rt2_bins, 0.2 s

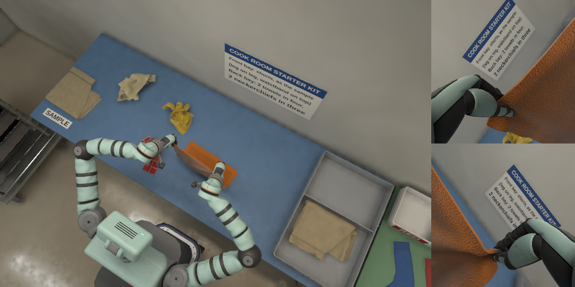R 543 -146 376, 21 0 -98, 97 16 21, 0, tips 12 33 104, 18 40 105, 4 35 101. L 547 106 364, 21 -1 -98, -96 19 -21, 0, tips 13 -34 106, 19 -45 106, 3 -41 106. Base. Camera 237 -335 1707, 28 19 -94, 51 -86 -2

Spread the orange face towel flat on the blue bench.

0 118 128 117 128 132 128 255 128 128 128 128 128 128 128 128 128 117 127 117 128 132 128 255 128 128 128 128 128 128 128 128 128 128 128 128
